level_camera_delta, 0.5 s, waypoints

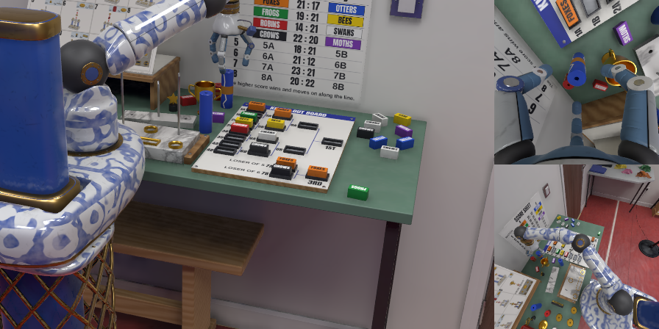R -27 630 2003, 2 100 5, -96 3 -26, 83, tips 0 -50 147, 43 25 147, -43 25 147. Base. Camera 764, 2 43 90, 100 -4 0

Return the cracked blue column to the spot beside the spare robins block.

R500514500500500500476t500513500i490494500m511494500 B500500500
